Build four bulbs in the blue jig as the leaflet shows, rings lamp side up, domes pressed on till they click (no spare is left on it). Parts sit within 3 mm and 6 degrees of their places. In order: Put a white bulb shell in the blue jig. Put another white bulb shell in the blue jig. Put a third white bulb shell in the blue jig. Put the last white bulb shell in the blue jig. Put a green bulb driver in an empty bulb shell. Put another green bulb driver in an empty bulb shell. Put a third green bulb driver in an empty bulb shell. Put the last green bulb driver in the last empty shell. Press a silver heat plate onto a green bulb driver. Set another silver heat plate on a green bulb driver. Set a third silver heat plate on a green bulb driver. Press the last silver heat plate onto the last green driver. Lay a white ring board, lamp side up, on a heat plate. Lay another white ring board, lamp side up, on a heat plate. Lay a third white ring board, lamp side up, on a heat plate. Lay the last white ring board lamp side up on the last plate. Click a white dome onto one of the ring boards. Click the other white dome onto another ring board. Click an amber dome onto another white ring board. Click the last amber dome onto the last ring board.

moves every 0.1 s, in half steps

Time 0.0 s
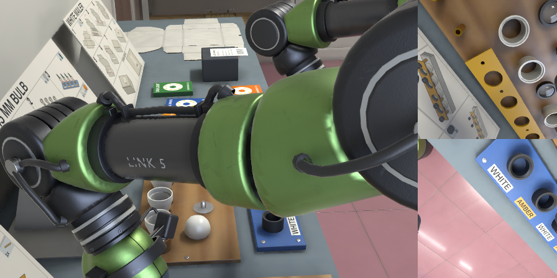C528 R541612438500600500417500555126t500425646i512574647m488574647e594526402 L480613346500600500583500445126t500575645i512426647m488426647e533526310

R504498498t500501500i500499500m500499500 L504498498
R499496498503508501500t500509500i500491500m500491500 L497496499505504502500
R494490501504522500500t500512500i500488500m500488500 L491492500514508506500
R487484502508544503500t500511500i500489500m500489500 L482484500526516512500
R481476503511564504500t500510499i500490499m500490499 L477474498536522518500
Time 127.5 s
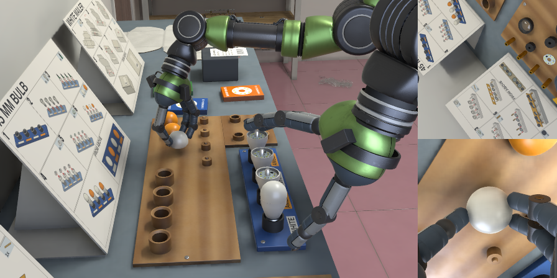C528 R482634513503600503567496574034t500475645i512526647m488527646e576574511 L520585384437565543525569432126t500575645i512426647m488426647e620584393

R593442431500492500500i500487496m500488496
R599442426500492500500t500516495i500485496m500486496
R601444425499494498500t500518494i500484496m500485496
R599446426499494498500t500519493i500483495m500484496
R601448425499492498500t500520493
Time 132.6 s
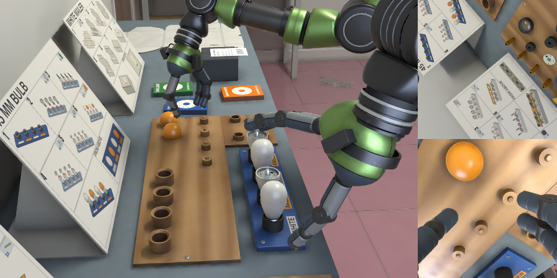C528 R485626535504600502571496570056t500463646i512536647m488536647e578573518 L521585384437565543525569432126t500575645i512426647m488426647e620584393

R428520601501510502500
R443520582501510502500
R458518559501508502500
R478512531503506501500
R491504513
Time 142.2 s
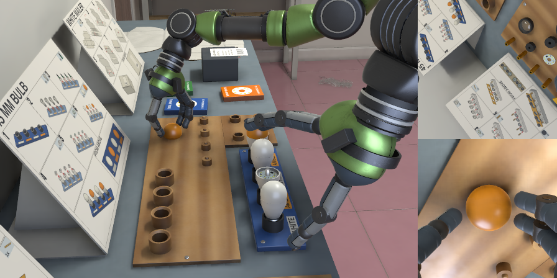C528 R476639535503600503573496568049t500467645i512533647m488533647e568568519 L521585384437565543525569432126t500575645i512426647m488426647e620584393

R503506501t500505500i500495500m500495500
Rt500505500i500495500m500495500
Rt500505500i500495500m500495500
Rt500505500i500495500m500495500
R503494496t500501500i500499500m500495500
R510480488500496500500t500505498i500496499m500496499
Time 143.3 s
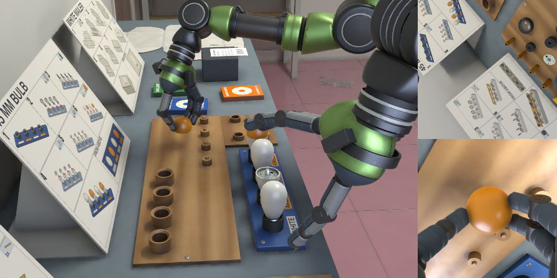C528 R484630522503600503569496573034t500475644i512527646m488526646e579575513 L521585384437565543525569432126t500575645i512426647m488426647e620584393

R577450390500488500500
R577452390499490498500
R577456390499490498500
R579458389499488498500
R578460387499488498500
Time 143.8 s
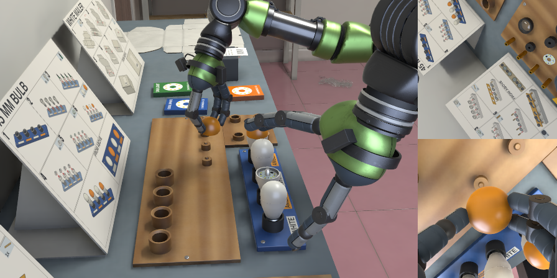C528 R501620498502600504562496578034t500475644i512526646m488526646e595581505 L521585384437565543525569432126t500575645i512426647m488426647e620584393

R578462387499488498500
R578466387499488498500
R580470386498488501500
R578478387498490501500
R576488393498490501500
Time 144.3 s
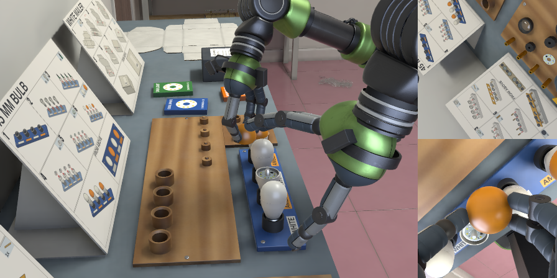C528 R518613473502600504555496583034t500475644i512526646m488526646e607583501 L521585384437565543525569432126t500575645i512426647m488426647e620584393

R561506416499490498500
R543520443499490498500
R521520470
hold
hold
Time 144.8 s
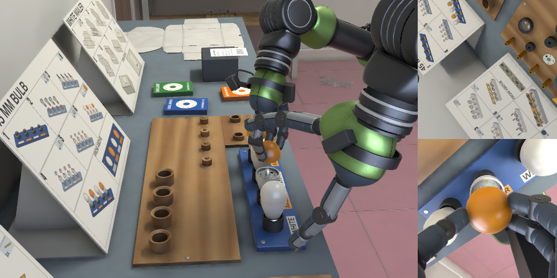C528 R526615461502600504550495586033t500475644i512526646m488526646e612584501 L521585384437565543525569432126t500575645i512426647m488426647e620584393

hold
hold
R503498501
hold
R504498503
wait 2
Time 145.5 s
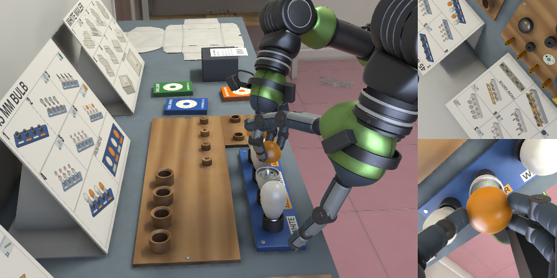C528 R526616461502600504550496586033t500475644i512526646m488526646e612584501 L521585384437565543525569432126t500575645i512426647m488426647e620584393

hold
R501518502t500518494m500482494
R500536500
R502546499
R502540499
R503526501
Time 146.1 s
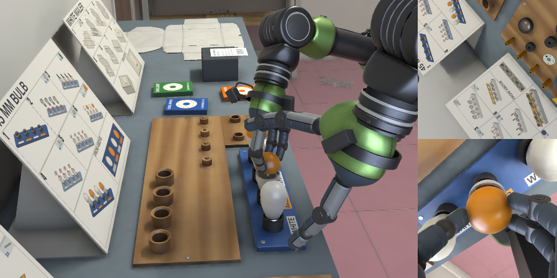C528 R526621461502600504550495586033t500475644i512526646m488525646e613584502 L521585384437565543525569432126t500575645i512426647m488426647e620584393

R501516502
R503514501
R503518501
R504524503
R504530503
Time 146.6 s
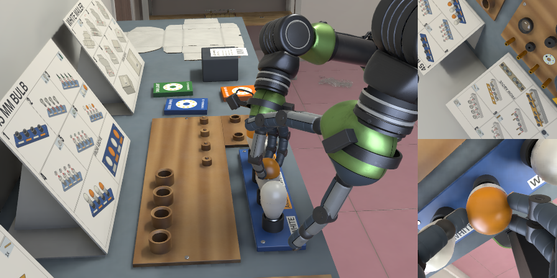C528 R526625461502600504550496586033t500475644i512526646m488525646e614584502 L521585384437565543525569432126t500575645i512426647m488426647e620584393

R505530502t500520493i500484496m500484496
hold
hold
hold
R504516503
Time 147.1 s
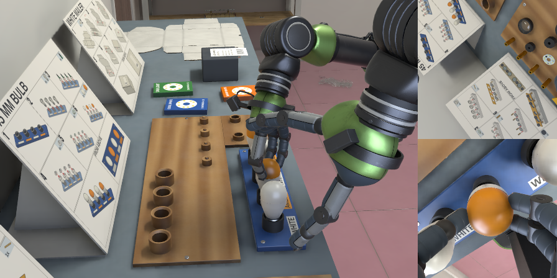C528 R526626461501600504550496586034t500476644i512527645m488526645e614584502 L521585384437565543525569432126t500575645i512426647m488426647e620584393

R502508504t500514496i500487498m500487498
R501504502t500505499i500495500m500495500
R501502502t500499500i500501500m500501500
Rt500498500i500502500m500502500
R503504501t500497500i500503500m500503500
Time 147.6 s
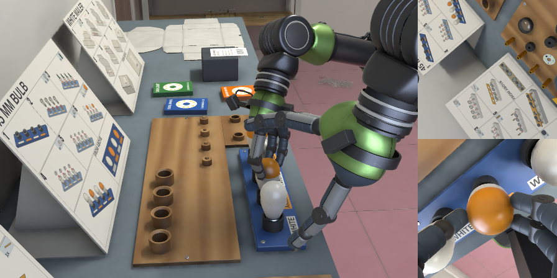C528 R526625461502600504550495586038t500474644i512529646m488529646e614584502 L520585384437565543525569432126t500575645i512426647m488426647e620584393

R503502501t500496500i500503500m500503500
R503496501t500493501i500505500m500505500
R503478501t500493501
R499458503t500494501m500504500
R487434513498496501500t500488501i500510501m500511501
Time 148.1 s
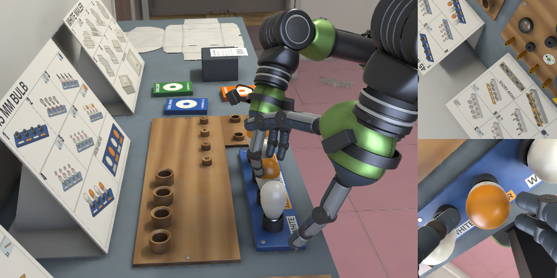C528 R526621461502600504550496586052t500465645i512535646m488534646e614584502 L521585384437565543525569432126t500575645i512426647m488426647e620584393

R473418527498492501500t500481501i500518501m500519501
R459408543496490502500t500475500i500525500m500525500
R450408552496488502500t500473500i500527500m500527500
R447414555496488502500t500477500i500523500m500523500
R450422552496488502500t500485499i500515499m500515499
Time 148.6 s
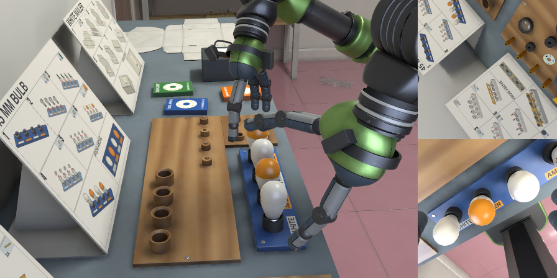C528 R516602470501600501543499590124t500429646i512570647m488570647e602582500 L520585384437565543525569432126t500575645i512426647m488426647e620584393

R461436542498490501500i500507499
R471452532498492501500
R485472519t500499500m500501500
hold
hold
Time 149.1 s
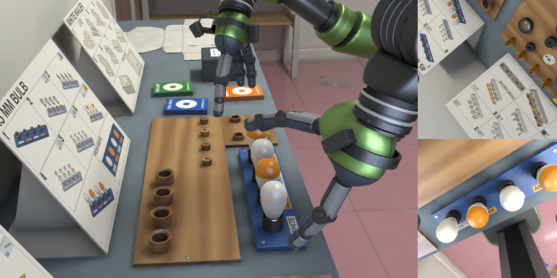C528 R511595476500600500539500592126t500425645i512574646m488574646e593580501 L521585384437565543525569432126t500575645i512426647m488426647e620584393

hold
hold
hold
hold
hold
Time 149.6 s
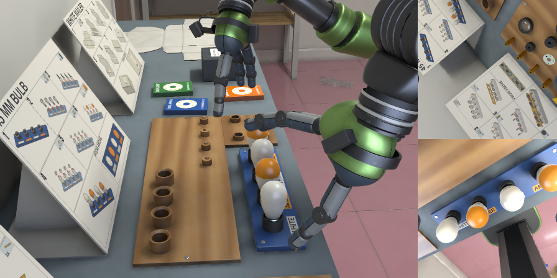C528 R511595476500600500539500592126t500425645i512574646m488574647e593580501 L521585384437565543525569432126t500575645i512426647m488426647e620584393

hold
hold
hold
hold
hold
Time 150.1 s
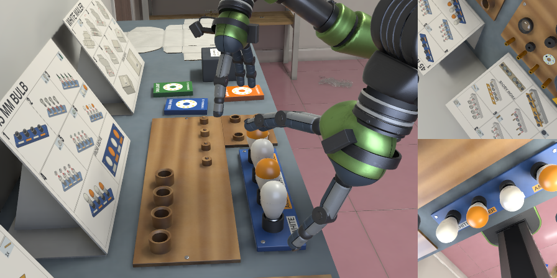C528 R511595476500600500539500592126t500425645i512574646m488574647e593580501 L521585384437565543525569432126t500575645i512426647m488426647e620584393

done
